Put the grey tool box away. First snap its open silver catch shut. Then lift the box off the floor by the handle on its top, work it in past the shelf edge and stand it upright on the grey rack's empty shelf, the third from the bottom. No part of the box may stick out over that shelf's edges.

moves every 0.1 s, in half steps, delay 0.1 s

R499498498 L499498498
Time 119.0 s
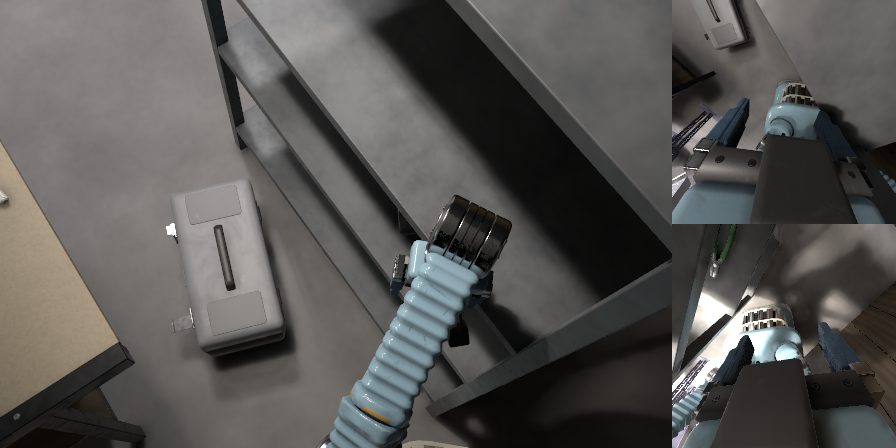C569 R640729291500600500598500481094e647711223 L540729310500600500598500481094e509711248

L495500498
L483506496503498501495
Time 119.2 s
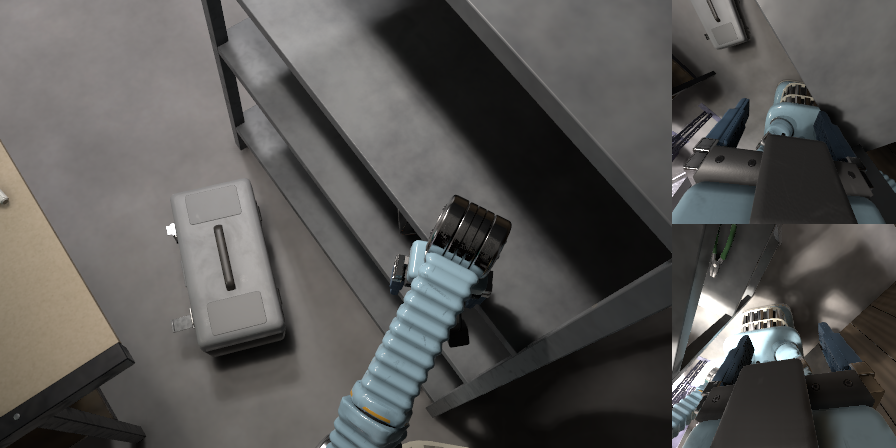C569 R640729291500600500598500481094e647711223 L540730310500600500598500481094e509711248

L467516494503494501500
L451526491505492502495
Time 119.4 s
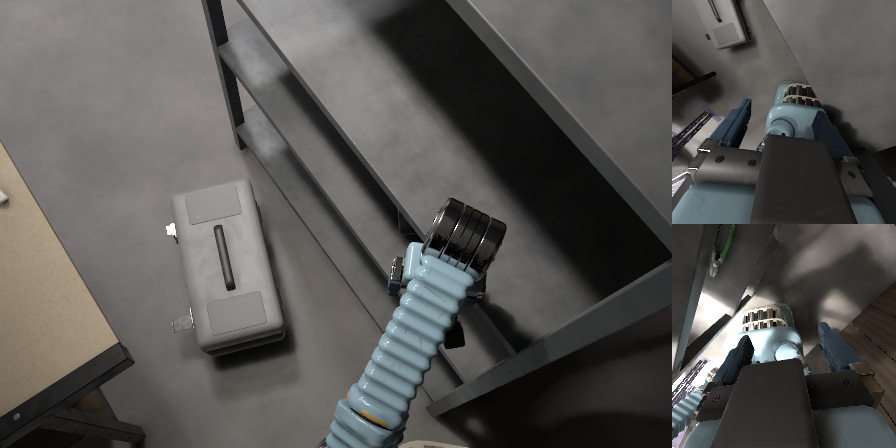C569 R640729291500600500598500481094e647711223 L538731310499600501598501482089e508710247

L434538492508488503500
L418550489508484503494
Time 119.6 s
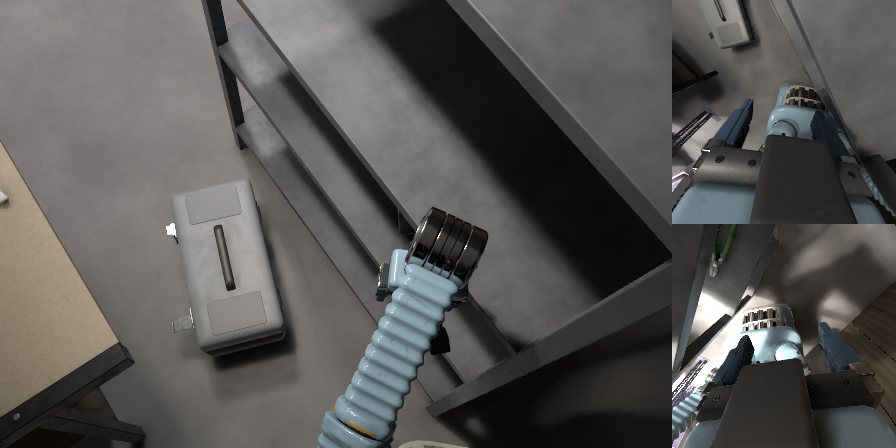C569 R640729291500600500598500481094e647711223 L532734309499600502599502485084e505710244

L407558487510482503500
L405562488510482504493
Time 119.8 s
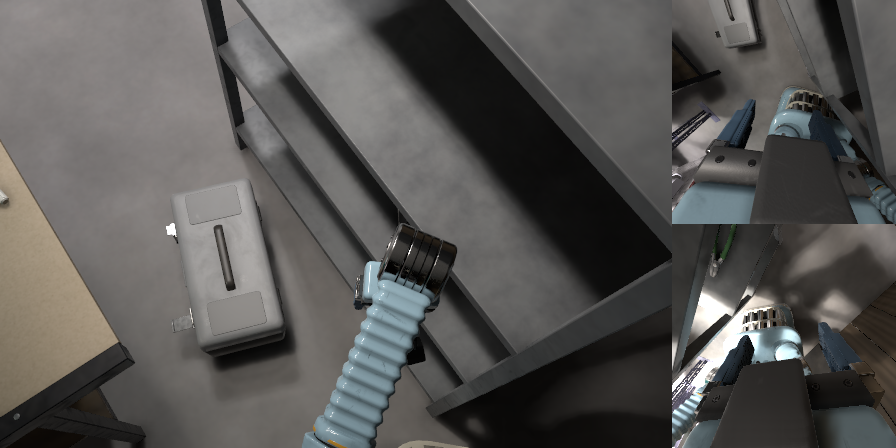C569 R640729291500600500598500481094e647711223 L523740308497600505600503492078e500710237

L406566492512480504500
L408572496512480504493
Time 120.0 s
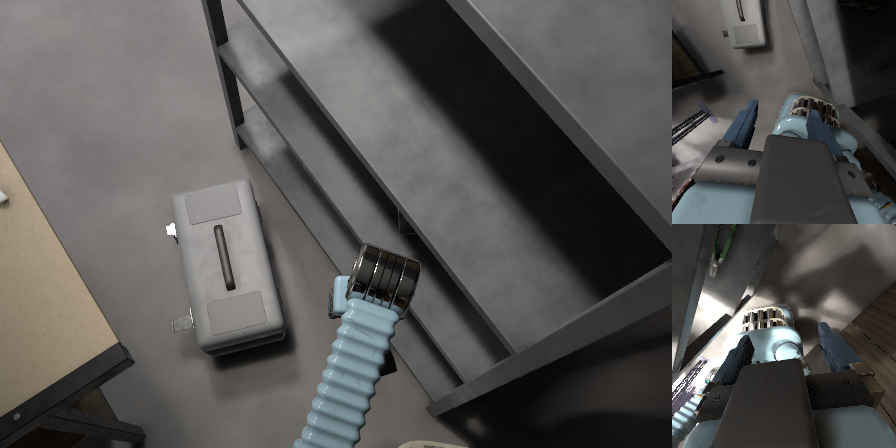C569 R640729291500600500598500481094e647711223 L514747307495600509600505498071e495710230

L410574495512478504500
L415576497512478504493
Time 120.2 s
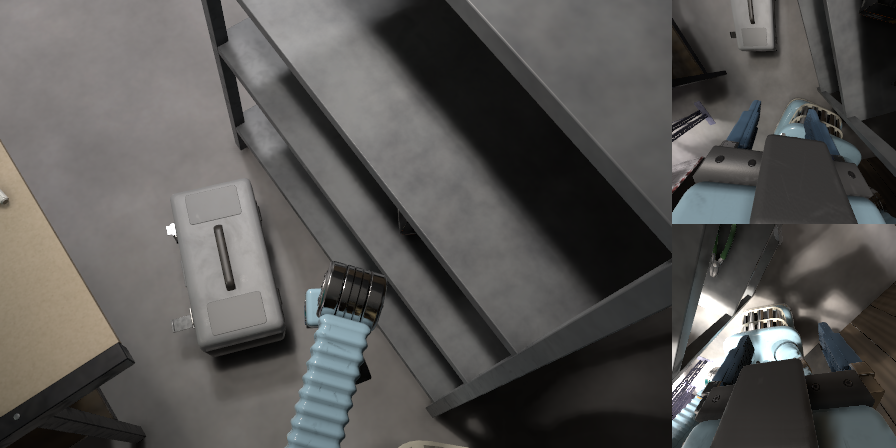C569 R640729291500600500598500481094e647711223 L504755307494599513600506506064e492711224

L418580500513476501500
L422584503513476501492
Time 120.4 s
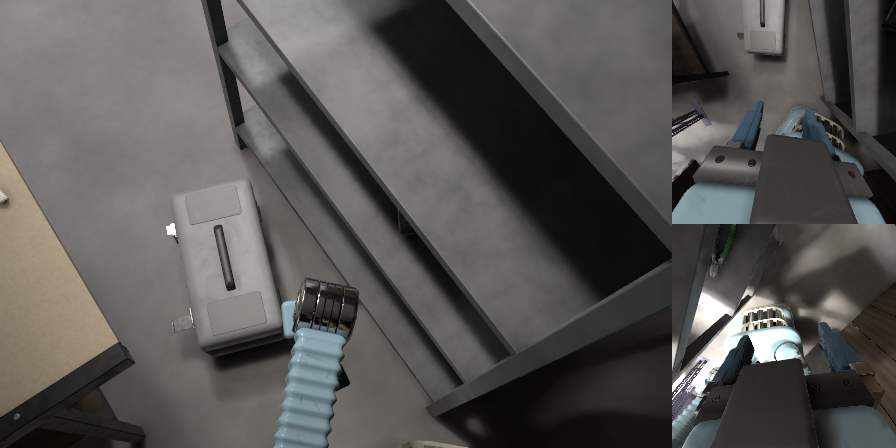C569 R640729291500600500598500481094e647711223 L495764307491598516599506514057e490711219

L425586506515474500500
L429590506515474500492
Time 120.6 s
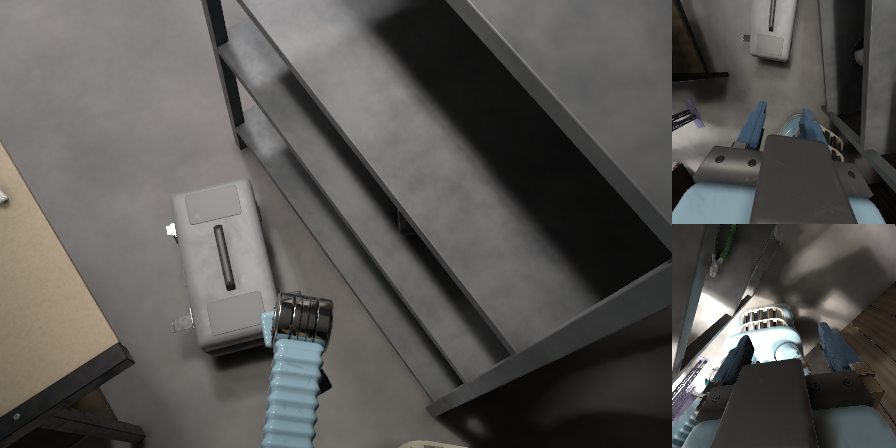C569 R640729291500600500598500481094e647711223 L487773308490597520597505523049e489712217

L435592509517474500500
L438596512517472500491
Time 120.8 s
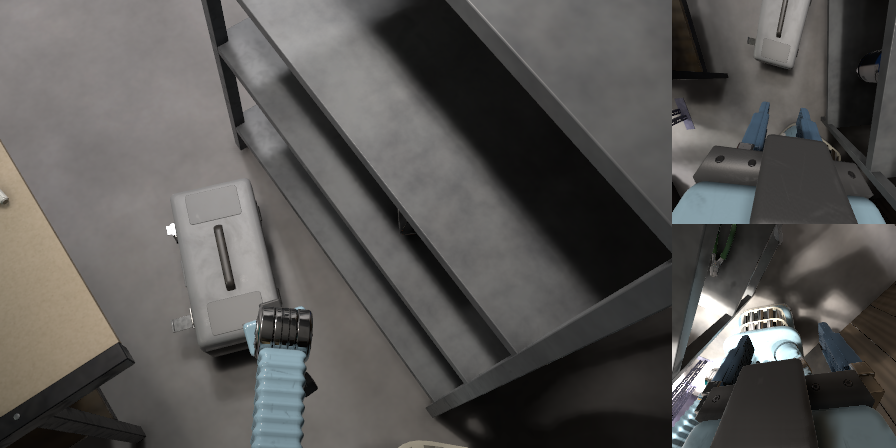C569 R640729291500600500598500481094e647711223 L480783308488596524594504533041e489712216

L443596514518472497500
L446598517520472496491
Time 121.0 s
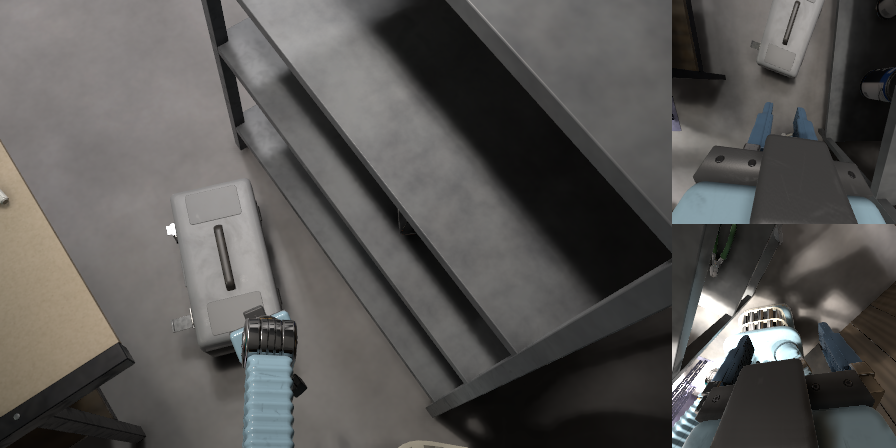C569 R640729291500600500598500481094e647711223 L474793310486595528591501542032e490712217

L449600518520472496500
L452602519521472494491
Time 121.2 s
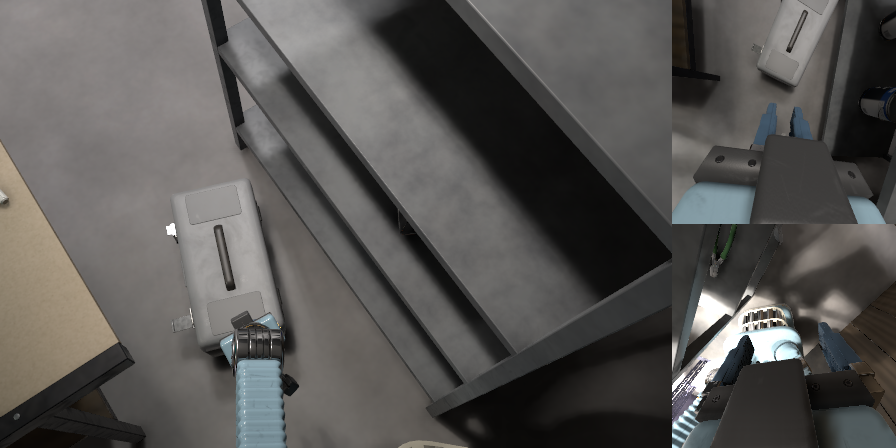C569 R640729291500600500598500481094e647711223 L468804312484593533586496551022e490712221

L454604520520472492500
L459604521522472491493
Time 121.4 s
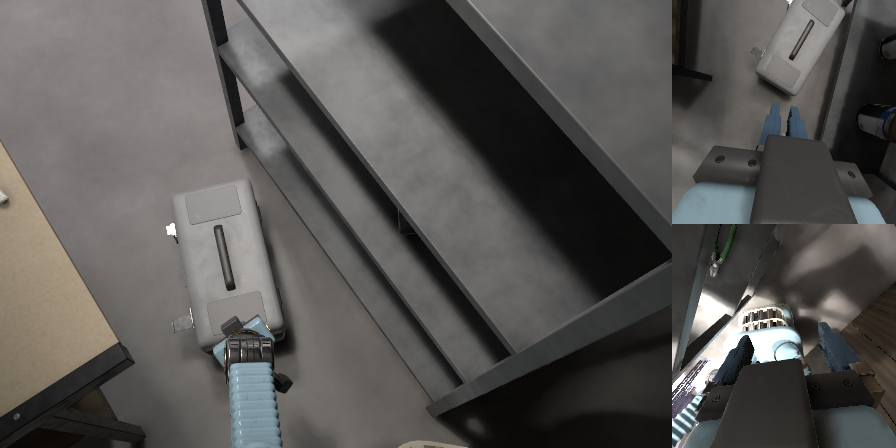C569 R640729291500600500598500481094e647711223 L463815314483591538580490559013e490712228

L461604522522472491500
L459604521523472489495
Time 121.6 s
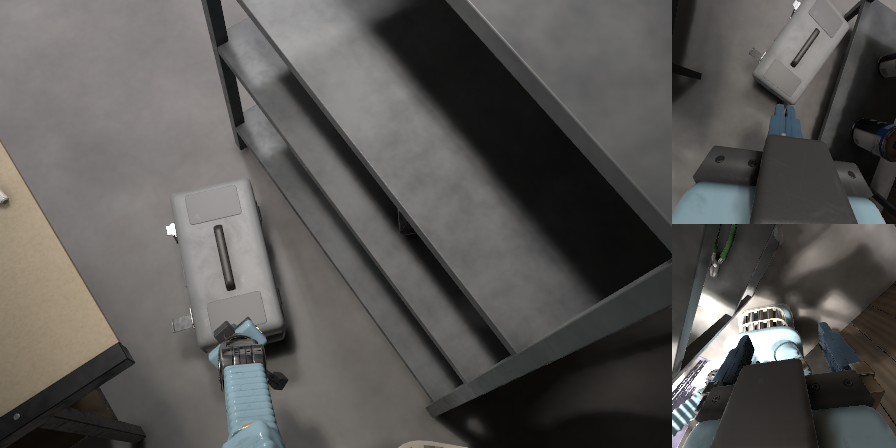C569 R640729291500600500598500481094e647711223 L459826316483589543574483565003e490714238

L455606518525472486500
L455608516526474485500
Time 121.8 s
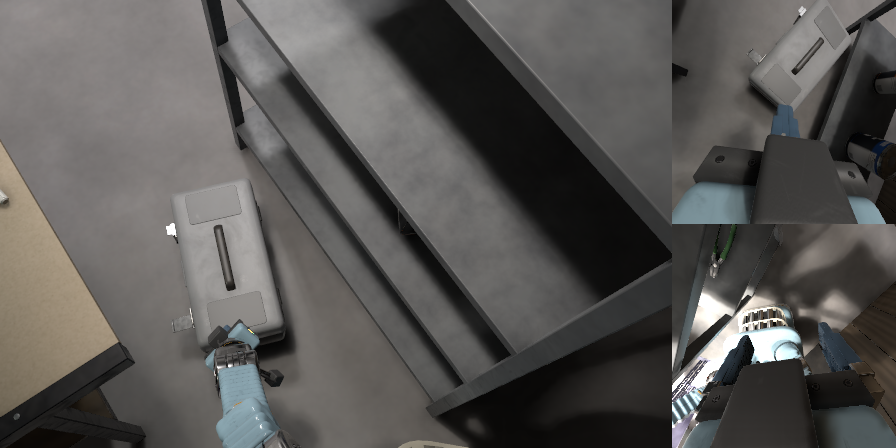C569 R640729291500600500598500481094e647711223 L455837318482586548566475571000e487718248

L458604514528476483500
L457600511529476480500e419596550
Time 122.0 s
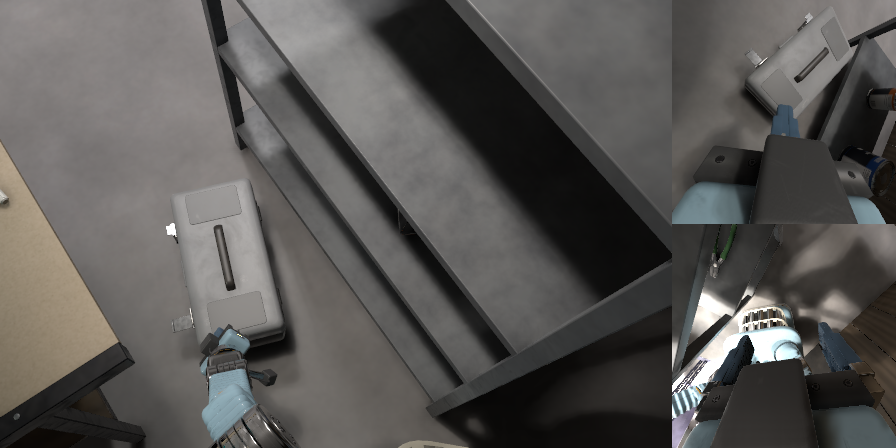C569 R639729291500600500598500481094e647711223 L451848319482582554558465574000e480725257

L450600505529476480500e412606533
L444596501529480480500e414612517
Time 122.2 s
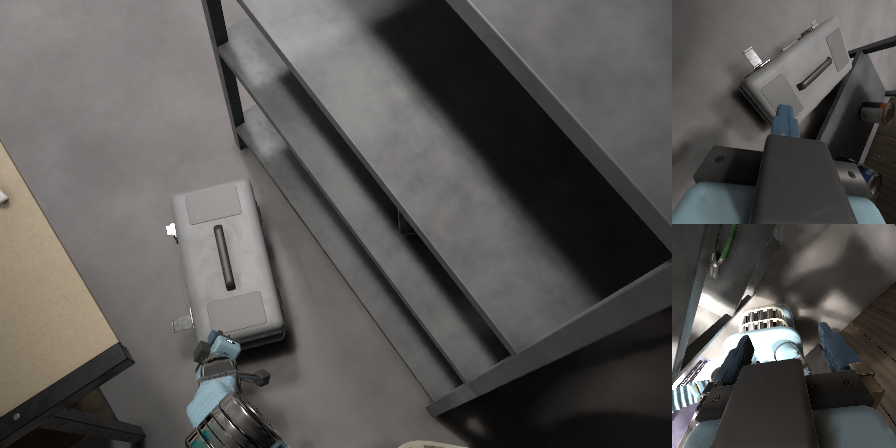C569 R639729291500600500598500481094e647711223 L446859320483578560548454574000e472734262

L440590496530482477500
L435584489529484476500
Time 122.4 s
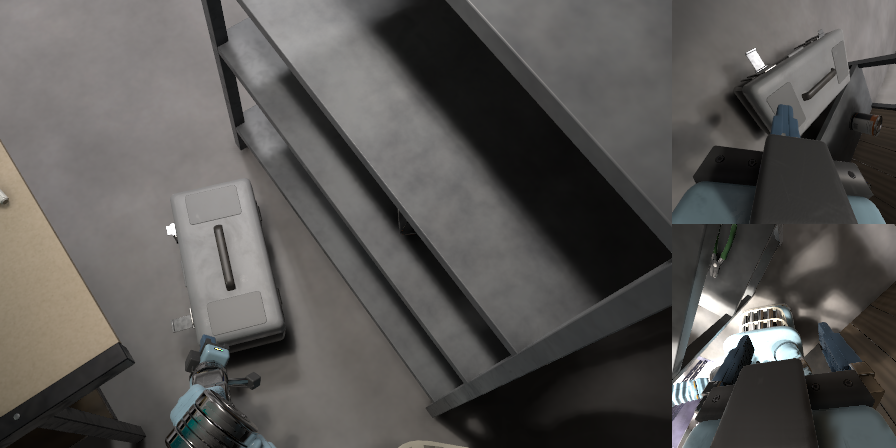C569 R639729291500600500598500481094e647711223 L440869320484573566539443572000e464745264

L429576483529486476500
L424568476528488478500
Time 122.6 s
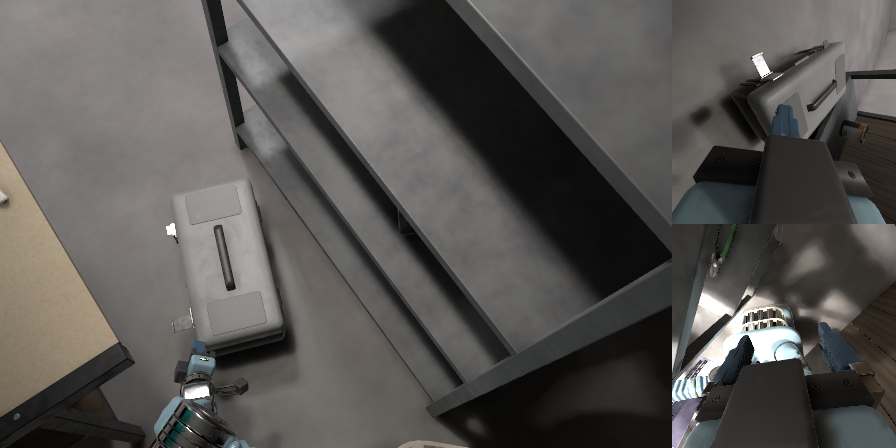C569 R639729291500600500598500481094e647712223 L433877318486568572530433568000e455757262

L425556474526490479500
L437544476521494483500
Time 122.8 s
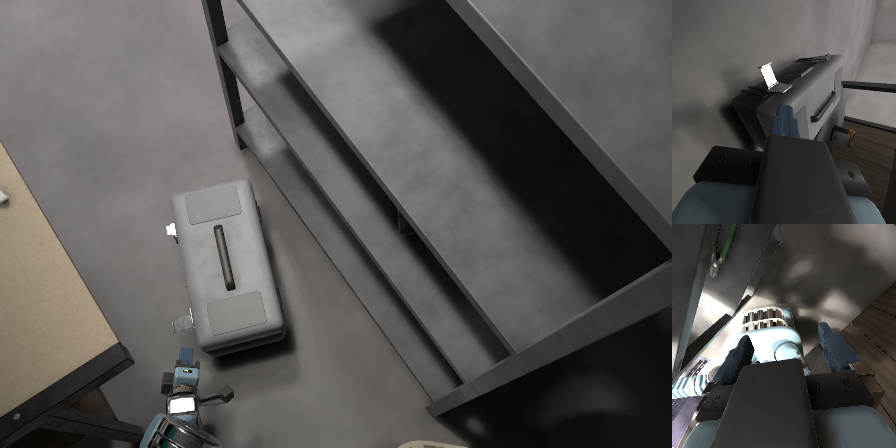C569 R639729291500600500598500481094e647712223 L425884316488561578522425562000e448768258

L451530481516496487500
L465518488512498491500
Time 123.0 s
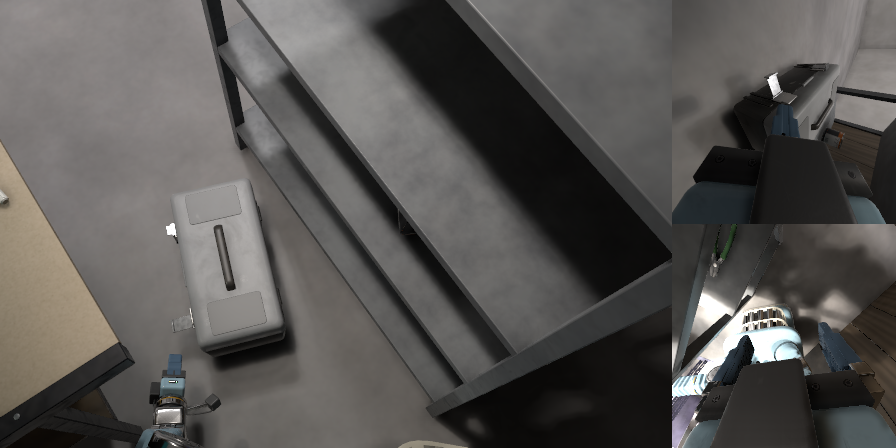C569 R639729291500600500598500481094e647712223 L419889314490557582516420558000e444777253

L480508493
L492502497502498499500
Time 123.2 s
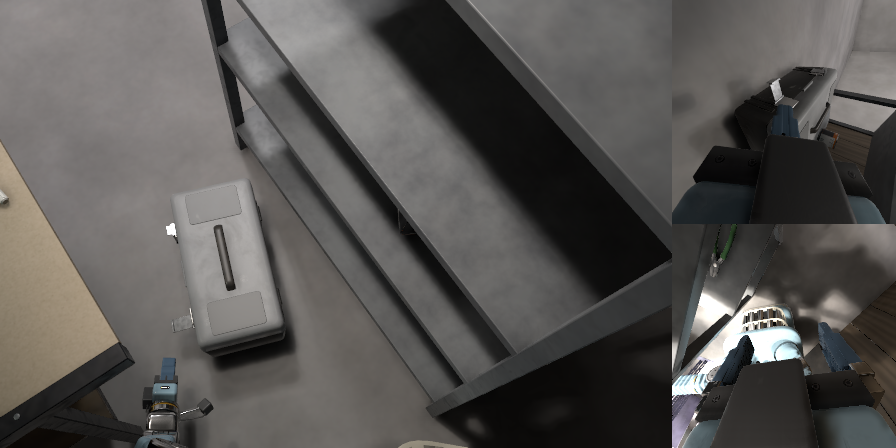C569 R639729291500600500598500481094e647712223 L416890313491554584513417555000e443782251

hold
L500496500
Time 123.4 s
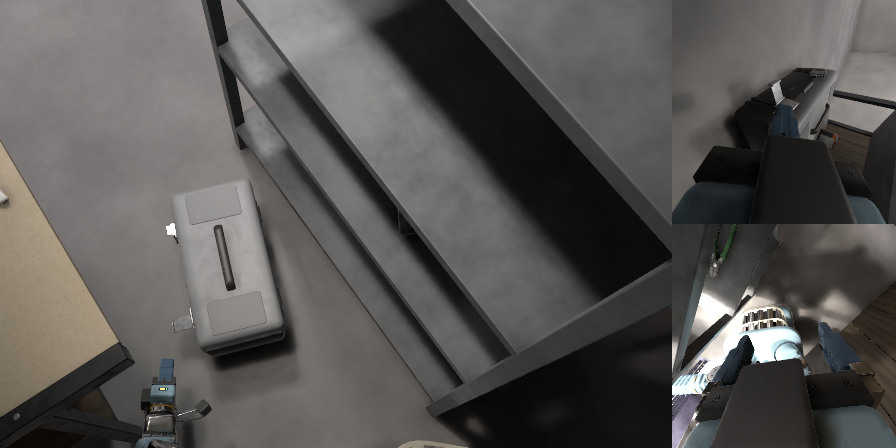C569 R639729291500600500598500481094e647712223 L415891312491554584513417555000e442783251

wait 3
L500494500
L500492500
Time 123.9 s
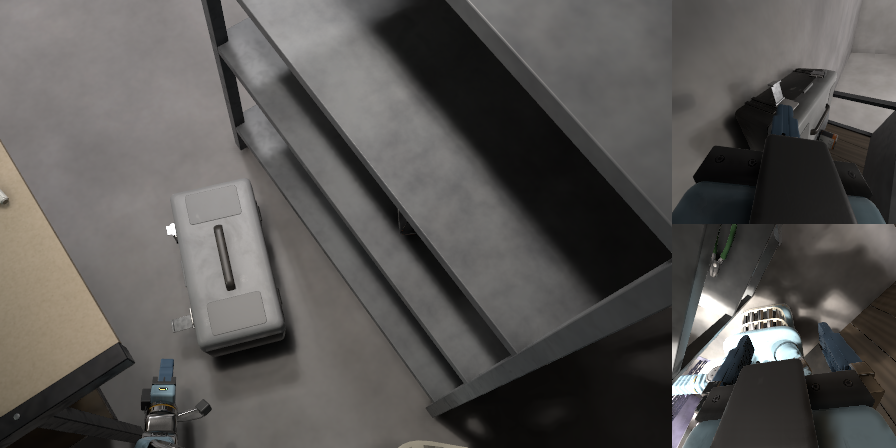C569 R639729291500600500598500481094e647712223 L415891312490554584513417555000e442783251

hold
hold
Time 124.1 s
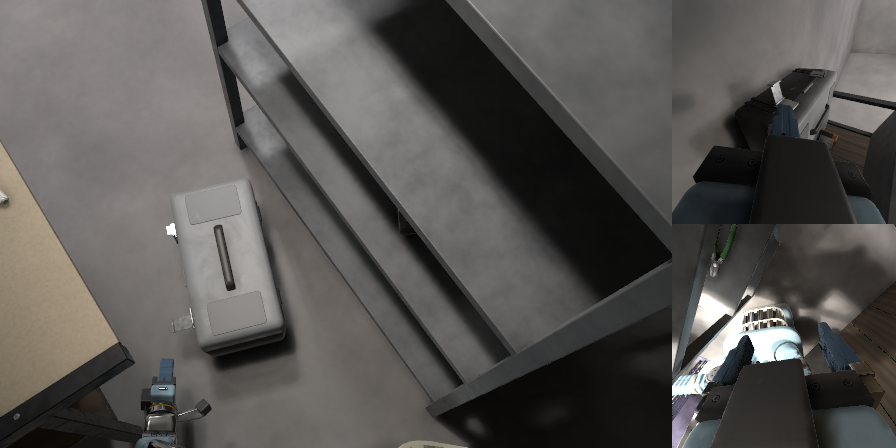C569 R639729291500600500598500481094e647712223 L415890312490554584513417555000e442782251

L500498500
L500506506
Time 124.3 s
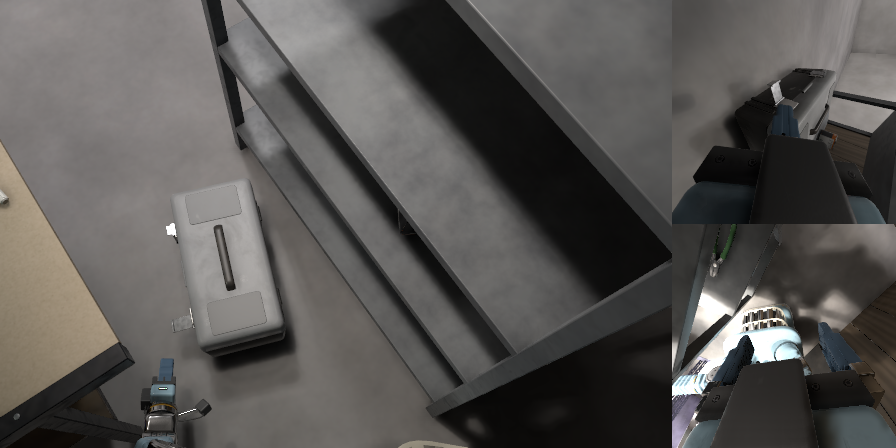C569 R639729291500600500598500481094e647712223 L415890312491554584513417555000e442782251

L501520513
L500540526
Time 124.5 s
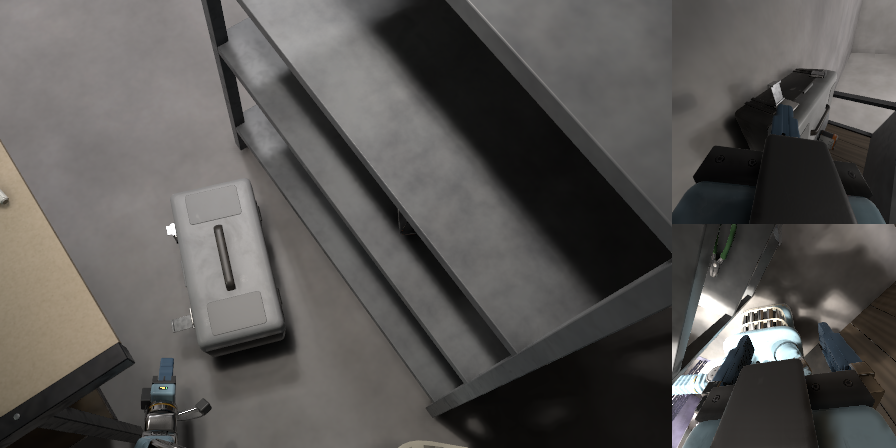C569 R639729291500600500598500481094e647712223 L415892314491554584513417555000e442785251

L499556535
L500570543
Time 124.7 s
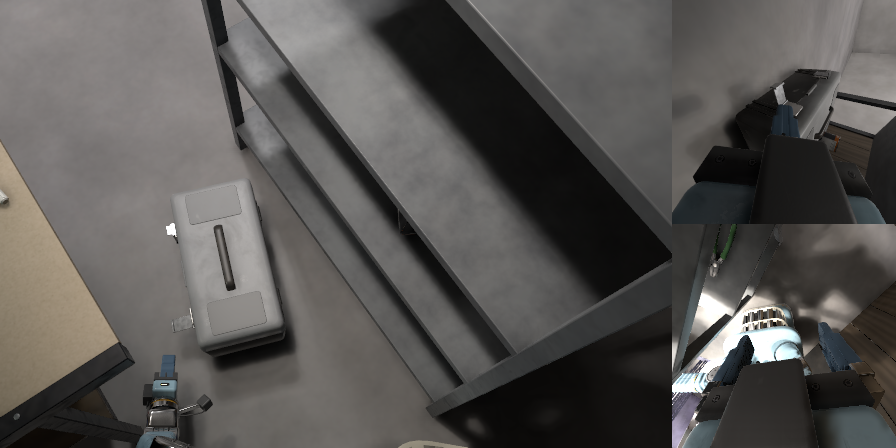C569 R639729291500600500598500481094e647712223 L415897316491554584513417555000e442787252

L499574548500500500500
L502574553
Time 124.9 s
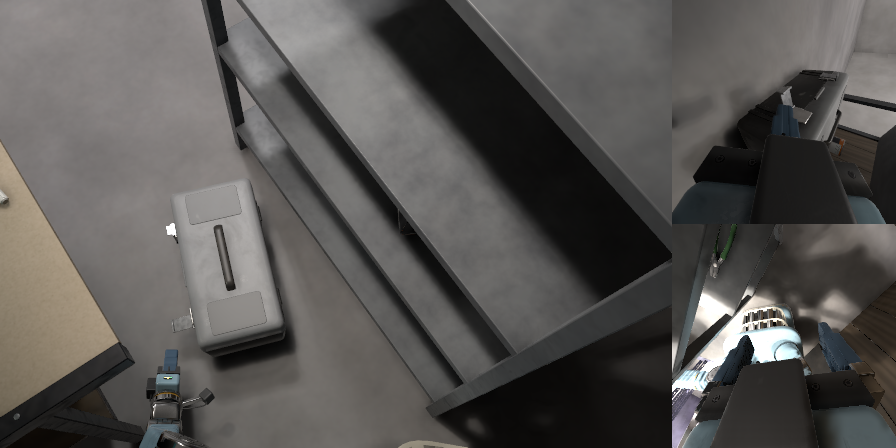C569 R639729291500600500598500481094e647712223 L415904321491554584513417555000e443796254

L503570551
L505564550
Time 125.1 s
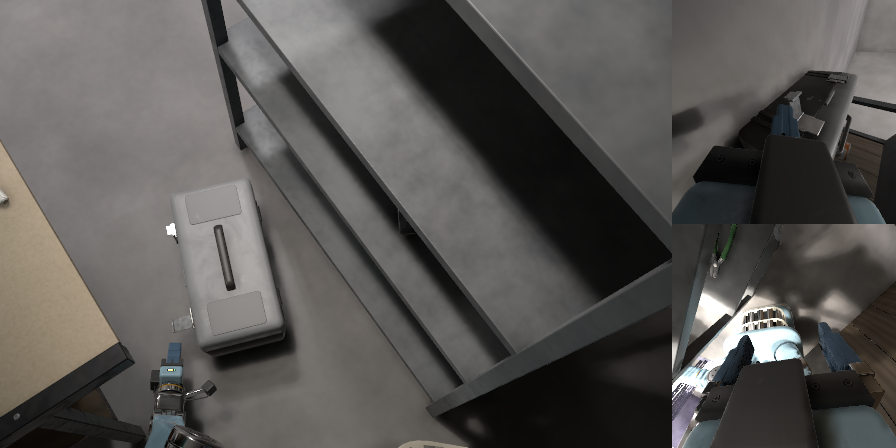C569 R639729291500600500598500481094e647712223 L415914328492554584513417554000e447810258

L504558548501500502500
L504544543
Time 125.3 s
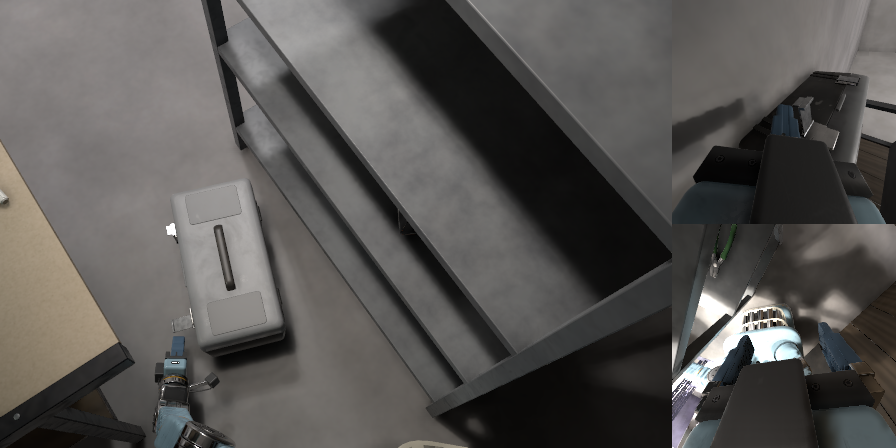C569 R639729291500600500598500481094e647712223 L416919331492554584513417554000e449814259

L504530537
L498508527
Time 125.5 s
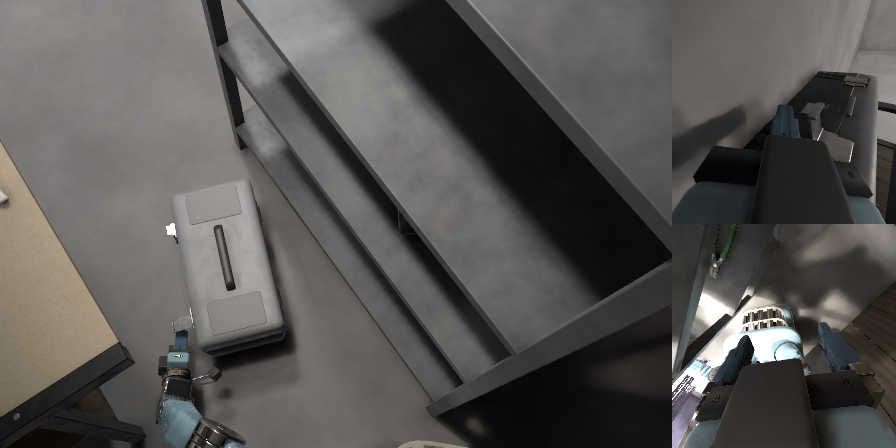C569 R639729291500600500598500481094e647712223 L416924336492553584514417554000e453822261

L489490515
L481472506
